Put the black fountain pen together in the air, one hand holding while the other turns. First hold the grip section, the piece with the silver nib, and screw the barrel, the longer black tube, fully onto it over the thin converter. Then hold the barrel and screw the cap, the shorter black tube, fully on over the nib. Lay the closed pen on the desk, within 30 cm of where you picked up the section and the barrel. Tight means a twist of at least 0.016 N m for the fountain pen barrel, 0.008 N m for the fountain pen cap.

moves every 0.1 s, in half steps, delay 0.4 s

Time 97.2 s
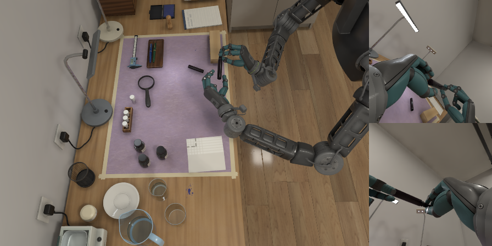C562 R520748458402501518503402521008t515534624i523554626m506558624r490543556e602776528 L515747432520503598598504479035t515478624i524428626m506428625r490460566e610763344

L498500498478498398500
L498500498476496388500
L498500500475496383500
L498500502475496383500
L500500502475498383500e424460562
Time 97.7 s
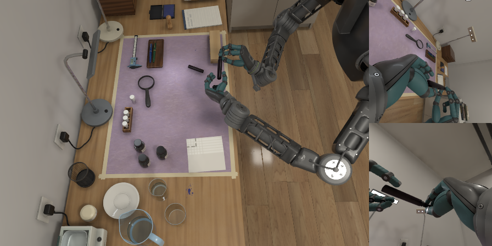C562 R520748458402501518503402521008t515534624i523554626m506558624r490543556e602776528 L515748431521502598574435486035t515478624i524428626m506428625r490460566e599737330

L500500502477498390500
L500498502484500428500
hold
hold
hold
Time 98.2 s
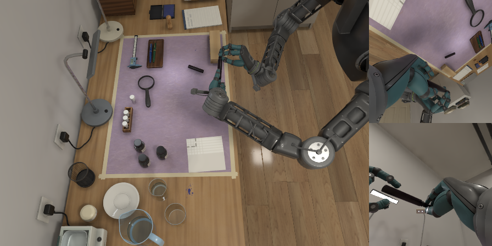C562 R520748458402501518503402521008t515534624i523554626m506558624r490543556e602776528 L514748431519503598485401506035t515478624i524428626m506428625r490460566e582726342

hold
hold
L504500499502494500500
L509500494502488500500
L511500492504486499500
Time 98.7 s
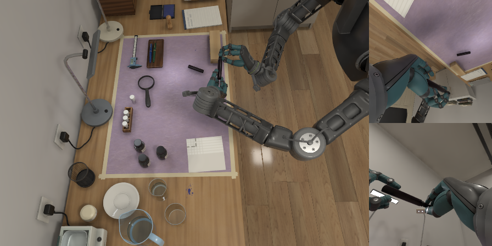C562 R520748458402501518503402521008t515534624i523554626m506558624r490543556e602776528 L514747431520503598472404509035t515478624i524428626m506428625r490460566e579725345

L509500492504486499500
L506500497
hold
hold
hold
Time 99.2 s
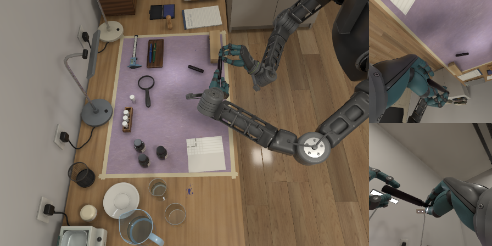C562 R520748458402501518503402521008t515534624i523554626m506558624r490543556e602776528 L516747430510501599471404504035t515478624i524428626m506428625r490460566e583726341

hold
L502500502500498502500t500494500i500506500m500505500
Rt504514495i499491496 L505500503502496502500
Lt500494500i500506500m500505500
Lt500495500i500506500m500505500
L500500500t500496500i500506500m500505500
Lt500496500i500506500m500505500
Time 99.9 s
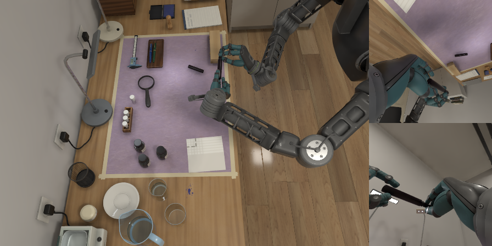C562 R520748458402501518503402521008t515534624i523554626m506558624r490543556e602776528 L516747430509500600472404503030t515476624i524431626m506430625r490460566e585727339

Lt500495500i500506500m500505500
Lt500495500i500506500m500505500
Lt500500499i500507500m500501500
Lt500497499i499502499m500501499
Lt501493498i499502498m500503498r500500499
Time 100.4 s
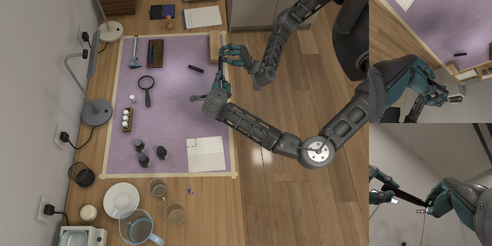C562 R520748458402501518503402521008t515534624i525554626m506558624r490543556e602776528 L517747431509500600472404502015t515469625i524440626m506438625r490460566e585727339

L498500500i499500499m500503499r500500497
L492500502500506500500
L484500501500512500500i500502500r500500497
L480500504500516500500t500495499r500499498
L482500503502516508500r500499498
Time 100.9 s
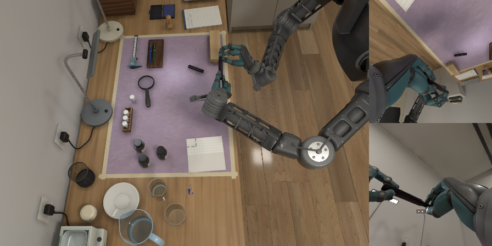C562 R520748458402501518503402521007t515534624i525554626m506558624r490543556e602776528 L517748431509500600472404502011t515467624i524443625m506440625r490460565e585727339

L490500502507510546500
L496500501517504586500e547516450
L502502498522500612500
L502500500524498615500
L502498500525498617500
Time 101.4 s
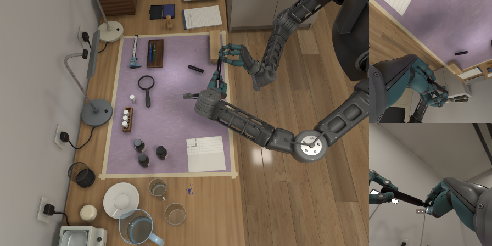C562 R520748458402501518503402521008t515534624i525554626m506559624r490543556e602776528 L513748431519499598476403504011t515467625i524444626m506439626r490459561e581727344

L502498500524498615500e568558473
L502500500523500608500
L500500500521500598500
L498500502520500594500
Rt504514496m500495498 L498502502520498592500
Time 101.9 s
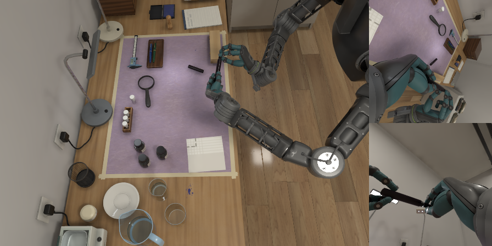C562 R520748458402501518503402521008t515534624i525554626m506559624r490543556e602776528 L513747431520500598565426486011t515467625i524444626m506439626r490459561e599737331

L500504500520498594500
L500504498521500596500
L500504500521500600500e499580631
L500502500523500606500
L500500500524500612500
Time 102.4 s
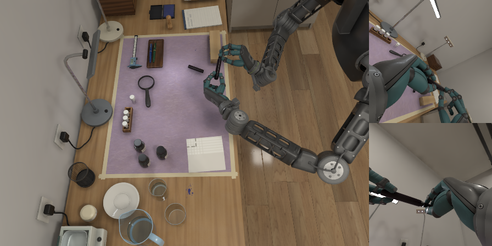C562 R520748458402501518503402521008t515534624i525554626m506559624r490543556e602776528 L513747431520501598598503480011t515467625i524444626m506439626r490459561e609763344

L498500502524500615500
L499500504523500618500e401452576
L498498502523500618500
L500498500521502616500t500495499
L500496500515502587500t500498500i500501500m500501500
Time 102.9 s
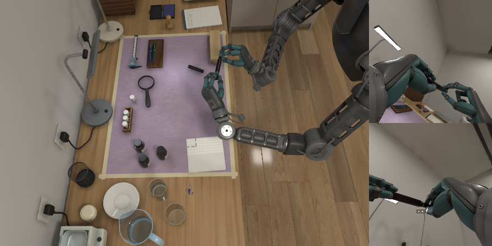C562 R520748458402501518503402521008t515533624i525554625m506559624r490543556e602776528 L514748431519500598557581489011t515467625i524444626m506439626r490459561e601774375

L500496500506502544500t500501500i500499500m500499500
L502500500t500503500i500497500m500497500
Lt500505500i500495500m500495500
Lt500507500i500489500m500493500r500501502
Lt500504500i499491500m500496500r500501503
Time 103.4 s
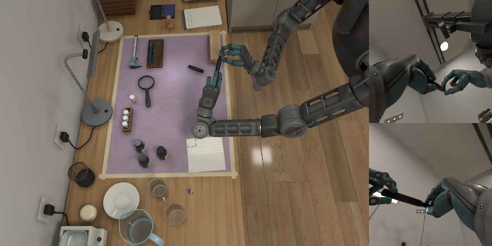C562 R520748458402501518503402521008t515533624i525554625m506559624r490543556e602776528 L513747431519498598473596507011t515468625i525443626m506439626r490459561e580756385

Lt500501499i499495499m500499499r500501504
L500500500500500498500r500500503
L500500500492500469500t500505500i500495500m500495500r500500502
L498500498483500424500e574576469
L501504496479500392500r500500501
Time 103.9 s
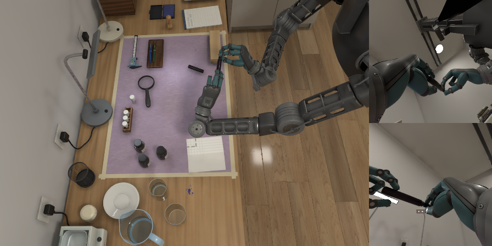C562 R520748458402501518503402521008t516533624i525554625m506559624r490543556e602776528 L513748431520499598472596506027t515474625i524433626m506432626r490460563e580756385

L503502495479498382500m500499500
L502498498477498382500e604554425
L500498498477498382500
L500500498478498386500e563494386
L500500498481498392500
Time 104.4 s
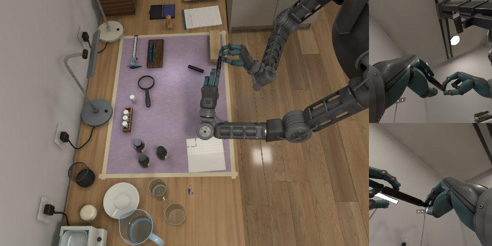C562 R520748458402501518503402521008t516533624i525554625m506559624r490543556e602776528 L513748431520501598524597495035t515478625i524428626m506428626r490460566e597771378

Rt505515495i497491497 L500498500481498400500e511430367
L500496500481500404500
L500498500482500406500
L500500500482500406500
L498500500482500406500
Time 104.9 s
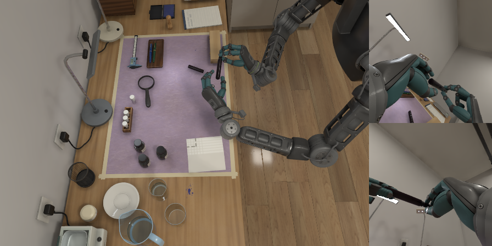C562 R520748458402501517503402521008t516533624i525554625m506559624r490543556e602776528 L514748431520500598593532481036t515479625i524428626m506428625r490460566e610768350

Rt503514496i498489496 L498500498479500402500
L498500498477500394500
L498500498476498387500e436428515
L498500500475498383500
L498498502475500383500
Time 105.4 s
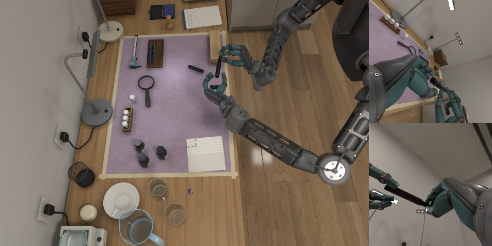C562 R520748458402501518503402521008t517534624i524555626m506558624r490543556e602776528 L514748431521499598581444482036t515479625i524428626m506428625r490460566e601741331

L500500502475502383500
L501498504479502404500e435472566
L501498504489502445500
hold
L502502500
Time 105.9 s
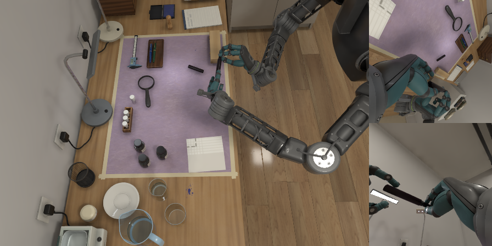C562 R520748458402501518503402521008t517533624i525554626m506558624r490543556e602776528 L513748431519500598496400501036t515479625i524428626m506428625r490460566e584727341

hold
Rt502514495
hold
L500500500500498500500
L506492501494494501500
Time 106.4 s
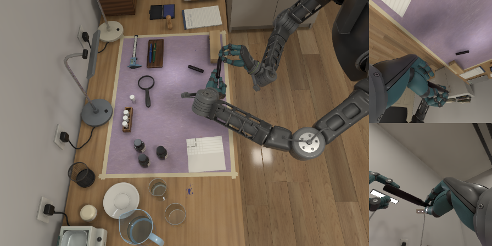C562 R520748458402501518503402521008t517533624i525554626m506558624r490543556e602776528 L514748431520500598472404506036t515479625i524428626m506428625r490460566e579725346

L511486502488488500500
L510486500490490500500
hold
hold
Lt500494500i500506500m500505500
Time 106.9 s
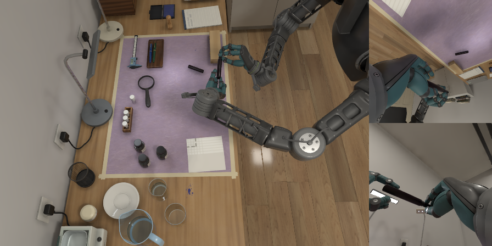C562 R520748458402501518503402521007t516533624i525554626m506558624r490543556e602776528 L514747431518502598472404507036t515479625i524428626m506428625r490460566e580724344

hold
Lt500494500i500506500m500505500
Lt500497499i500502499m500502499
Lt500495499i500503499m500503499r500500498
Lt500498500i500502500m500501500r500500499
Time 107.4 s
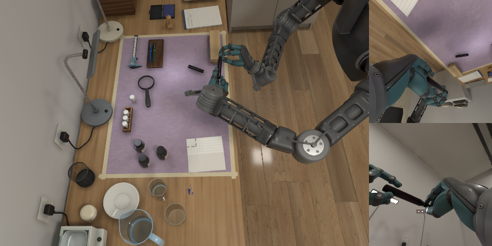C562 R520748458402501518503402521007t516534624i525554626m506558624r490543556e602776528 L515746431514505599472405509031t515476625i524431626m506430626r490460566e581724343

Lt500497499i500502500m500502500r500500498
Lr500500498
Lt500497500i500504500m500504500r500500501
Lm500504500
Li500504500m500504500
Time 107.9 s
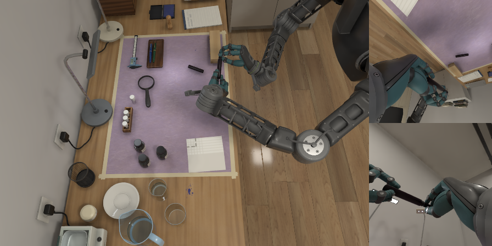C562 R520748458402501518503402521007t516534624i525554626m506558624r490543556e602776528 L515746431514505599472405509019t515470624i524436625m506435625r490460565e581724343

Lt500497500i500505500m500505500
Lt500501500i500505500m500499500
Lt500499500i499500500m500501500
L500500500499500506500t500495499i499500499m500501499r500500499
L500500500504502542500m500502499r500500497
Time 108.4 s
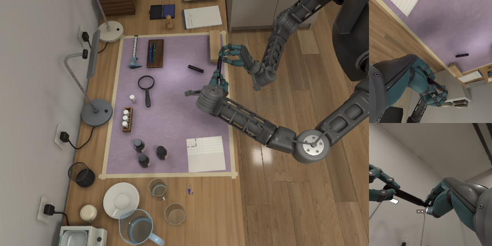C562 R520748458402501518503402521007t516534624i525554626m506558624r490543556e602776528 L515746431514505599472405509013t515468624i524441625m506439625r490460566e581724343

L500500500512506583500i500502499m500503499
L502500500517508611500r500500497e569520436
L502500500517506617500r500499498
L502498500517506619500r500499498
L502498500519506617500
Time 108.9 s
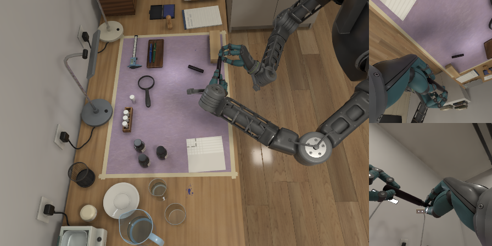C562 R520748458402501518503402521007t516534624i525554626m506558624r490543556e602776528 L515746431514506599499400506012t515467624i523441625m506439625r490460563e585725338

L502500500516506605500
L500500500514504593500
L498500502512504585500
L498500502514504583500
L500502500514504581500
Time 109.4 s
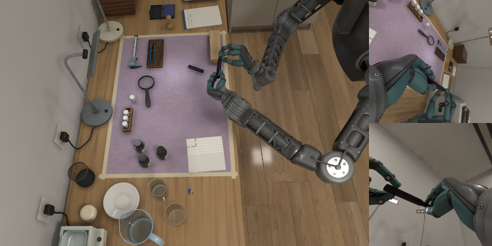C562 R520748458402501518503402521007t516534624i525554626m506558624r490543556e602776528 L515746431515506599583445491012t515467624i524441625m506440625r490459561e602735328

L500502500512504581500
L500502500513504587500e522610612
L498502500514506593500
L498502500514506601500
L498502500515506609500
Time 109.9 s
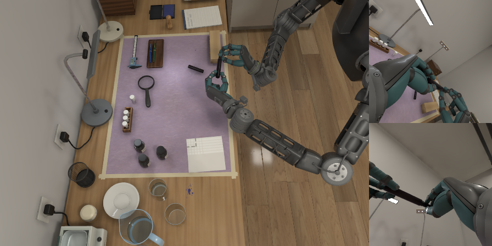C562 R520748458402501518503402521007t516533624i525554626m506558624r490543556e602776528 L515746431514506599598514485012t515467624i524441625m506440625r490459561e611761341

L500500502517506617500e430502603
L500498502517508619500
L498498502515508619500
L498498502515508617500m500502499
L500498502511506586500t500498500i500501500m500501500
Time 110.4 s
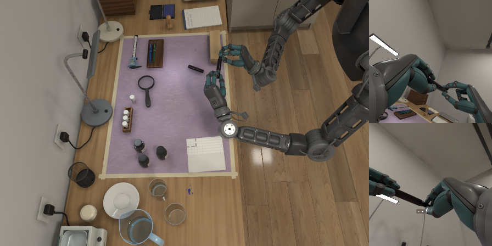C562 R520748458402501518503402521007t516533624i525554626m506558624r490543556e602776528 L515746431514505599540591490012t515467624i524441625m506440625r490459561e605775371

L500498500504504542500t500501500i500499500m500499500
Lt500503500i500497500m500497500
Lt500505500i500495500m500495500
L498498500498500500500t500505500i500494500m500494500r500501502
Lm500496500r500501503
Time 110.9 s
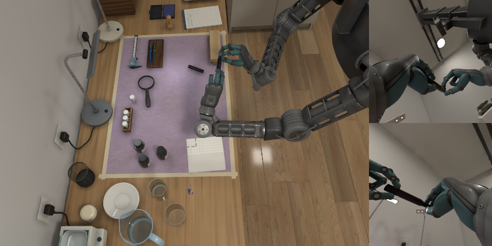C562 R520748458402501518503402521007t516533624i525554626m506558624r490543556e602776528 L515746431514505599472596500013t515467625i524441625m506439626r490459561e586763382

Lm500499500r500501504
Lt500501500i500498500m500499500r500500503
L500500500494498469500t500506500i500494500m500495500r500500502
L500500498489496423500e569556468
L501502496485492391500t500504500r500500501
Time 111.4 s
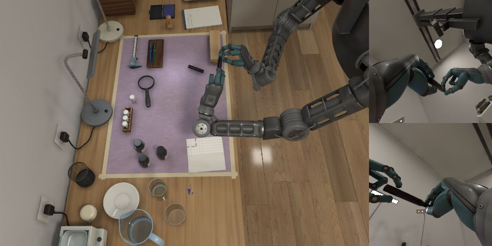C562 R520748458402501518503402521007t516533624i525554626m506558624r490543556e602776528 L515746431514506599472596499024t515473625i524434625m506433625r490460564e585762382

L503502495483492383500
L500500498483492383500e595536422
L500498498485492381500
Rt502514496i497489496m500498499 L500498498486490387500e558478379
L502498498486492397500
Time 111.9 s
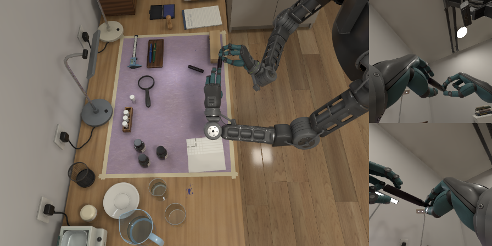C562 R520748458402501517503402521007t516533624i525554626m506558624r490543556e602776528 L515746431515507599543589487035t515478625i524428625m506428625r490460566e601773374

L500498500486494407500
L498498500487494411500
L500498500488494415500e469372394
L500500500490494416500
L500500498490494416500
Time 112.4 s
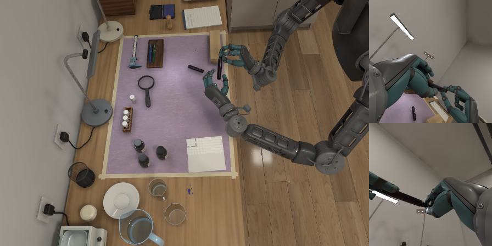C562 R520748458402501517503402521008t515533624i524553626m506558624r490543556e602776528 L515746431515506599595526484035t515478625i524428625m506428625r490460566e612765346

L498500498488494415500
L500500498486494407500
L498500500483494393500
Rt504515495m500496498 L498500502482494385500
L498500502481492381500e429456542
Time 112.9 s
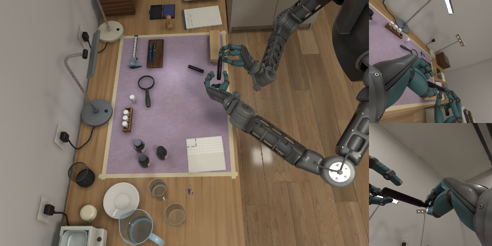C562 R520748458402501518503402521008t515533624i524553626m506558624r490543556e602776528 L515746431515505599588454489035t515478625i524428625m506428625r490460566e603737328

L500500500483492381500
L500500500483494381500
L500500502487496411500
L501500504493498454500
L502500502
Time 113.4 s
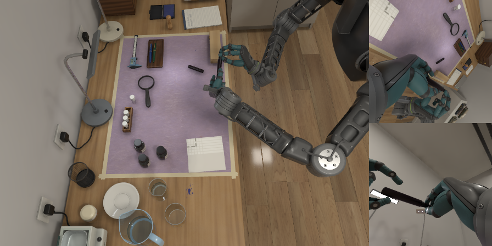C562 R520748458402501518503402521007t515533624i525553626m507558624r490543556e602776528 L515746431513506599512401504035t515478625i524428625m506428625r490460566e588725335

hold
Rt505514495m500497499
hold
hold
L502504500502500489500
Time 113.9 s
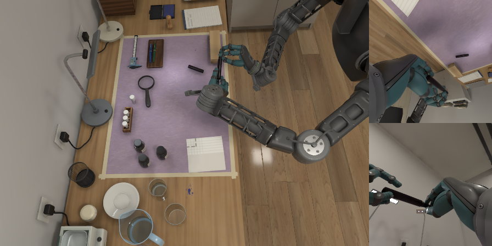C562 R520748458402501518503402521007t515533624i525553626m507558624r490543556e602776528 L515746431514506599472405510035t515478625i524428625m506428625r490460566e581723342

L502506500502498479500
L502508502503496473500
L504508501503496473500e494500509
L504508499505498473500
L504506499505498473500
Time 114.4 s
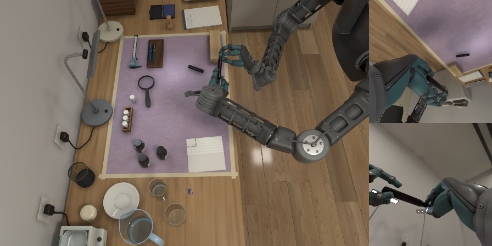C562 R520748458402501518503402521007t516533624i525554626m507558624r490543556e602776528 L515746431514504599465407509035t515478625i524428625m506428625r490460566e580724343

L504508499504496471500
L504508501503496473500
hold
L500502500501500494500
hold
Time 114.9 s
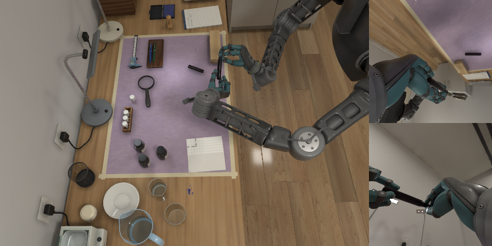C562 R520748458402501518503402521007t516533624i525554626m507558624r490543556e602776528 L516748431511497599444417504035t515478625i524428625m506428625r490460566e579726346

Lt500493500i500504500m500505500
hold
Li500504500m500505500
Li500504500m500504500
Lt500496499i500501500m500502499r500500499
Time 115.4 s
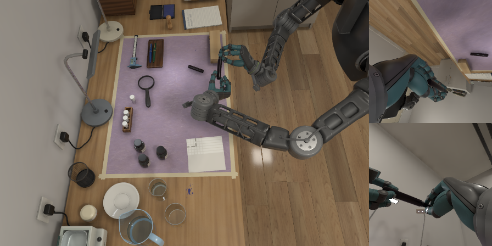C562 R520748458402501518503402521007t516533624i525554626m507558624r490543556e602776528 L516748431510496599437422503033t515477625i524429625m506429625r490460566e578726347

Rt506514496i497489495 Lt500499500i500502500m500502500r500501500
Lt500496499m500502499r500500499
Lr500500498
Lt500496499i500501500m500502500r500500497
Lm500501500r500500497
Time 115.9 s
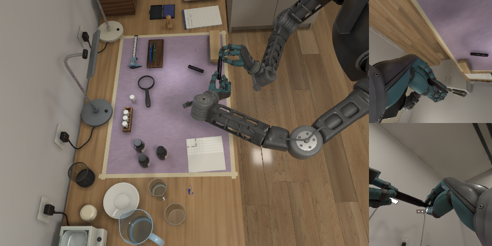C562 R520748458402501518503402521007t516533624i525553626m507558624r490543556e602776528 L516748431510496599438422503020t515470624i524434625m506435625r490460566e578726347

hold
Li500501500m500501500r500499498
L498496500496502501500
L496490501492504500500
L492484502488506500500t500498500i500501500m500502500
L492484502486506501500
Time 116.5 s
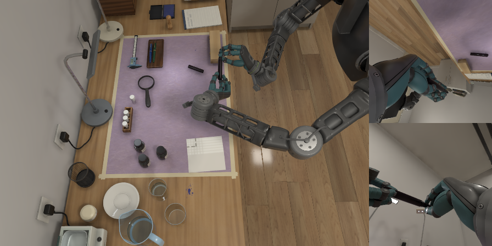C562 R520748458402501518503402521008t516533624i525553626m507558624r490543556e602776528 L516748431510496599438422503016t515467624i524436625m506437625r490459561e578726347

L493488503490506522500
L496494503502506563500t500497500i500501500m500502499
L500498500512508595500
L502500498517508607500m500503499e563512425
L502498498517506609500i500502499
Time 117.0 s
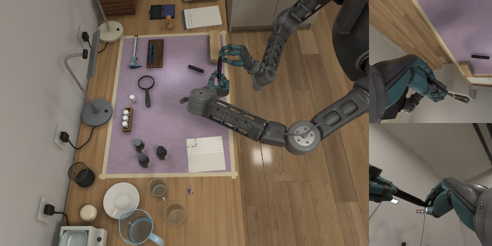C562 R520748458402501518503402521008t517533624i525554626m507558624r490543556e602776528 L515746431514505599442420513014t515467624i524437625m506438625r490459561e576722350

L500498500517506609500t500497499
L502500500517506609500
L500500500519506608500e563534459
Rt503515495m499498499 L500500500518506604500i499501500
L500498498515504597500
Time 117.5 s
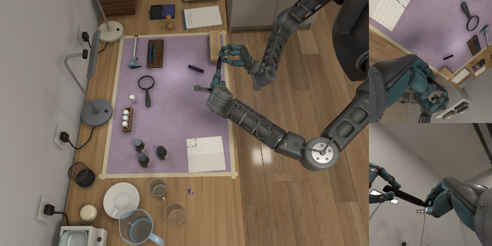C562 R520748458402501518503402521008t517533624i525554626m507558624r490543556e602776528 L515746431515506599526404502012t515466624i524438625m506439625r490459561e590726334

L500498500513504589500
L500500500514504585500
L498502502514506583500
L498502500514504585500
L498502500512504585500
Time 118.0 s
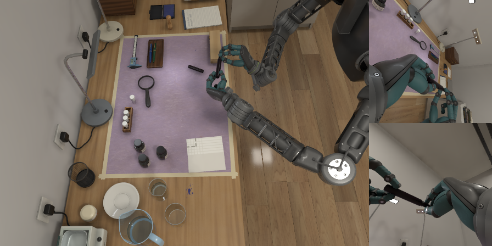C562 R520748458402501518503402521008t517533624i525554626m506557624r490543556e602776528 L515745432515506599590459489012t515466624i523438625m506439625r490459561e603737328

L500504498513504587500
L500502498514506595500e503590630
L500502500516506605500
L498500500517506609500
L498500502517506611500e431498597
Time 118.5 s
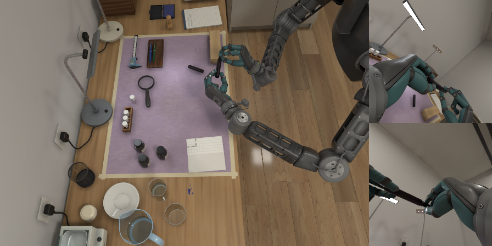C562 R520748458402501518503402521008t517533624i525554626m506557624r490543556e602776528 L515746432515506599591539483012t515466624i523438625m506439625r490459561e612767347

L498498500515506611500t498496499
L500498500515506611500
Rt502515495 L500498502513508610500
L500498502512508606500
L498496500508506572500
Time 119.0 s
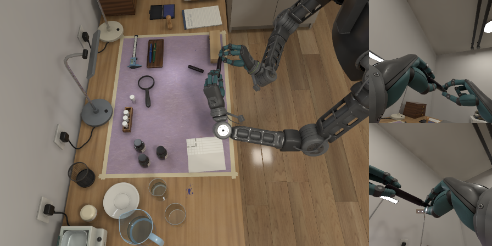C562 R520748458402501518503402521008t517533624i525554626m506558624r490543556e602776528 L515746432514505599530595491012t517466624i523438625m506439625r490459561e600773375

L498496498502504532500
hold
L502500500498500502500
hold
hold
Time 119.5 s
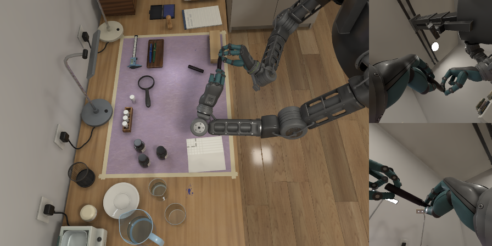C562 R520748458402501518503402521008t517533624i525554626m506557623r490543556e602776528 L515746432515505599462592501012t516465624i523437625m506441624r490459561e582759383

Lt499499500i500501500
Lt500499500i500501500
Lt500502500i500498500m500498500
Rt501515495m500499500 Lt500504500i500496500m500495500
Lt500511500i500490500m500489501r500500501
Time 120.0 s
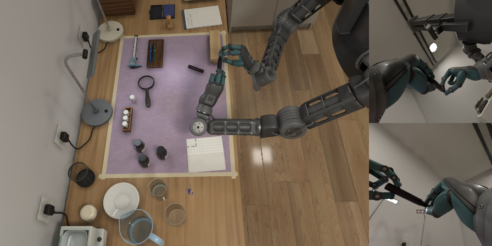C562 R520748458402501518503402521008t517533624i525554626m506557623r490543556e602776528 L515746432515506599461592501012t515466624i523437625m506441624r490459561e582759383

Lt500512500i500493500r500501503
Lt500508500i500497500r500501504
Rt504515495i496490496m500496498 Lt500502500m500497500
Lr500500502
hold
